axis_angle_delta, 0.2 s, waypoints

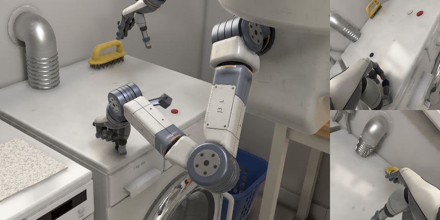R 524 -16 1026, 0 0 -100, 100 0 0, 96, tips 15 -12 123, 21 106 124, 4 106 125, -13 107 122, -28 104 102. L 321 262 849, 1 1 -100, -87 50 -1, 8, tips 17 -29 107, 18 -61 108, 6 -44 70, -10 -40 63, -21 -39 56. Camera -364 964 1472, 54 -70 -46, -78 -63 4

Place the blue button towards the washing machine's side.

right position: 0.0 0.0 0.0
left position: 0.0 0.0 1.1; gripper: 0.0; thumb: 0.0 -0.2 -0.1; index: 0.0 0.5 -0.2; middle: 0.0 0.0 -0.3; ring: 0.0 0.0 -0.3; little: 0.0 -0.1 -0.1
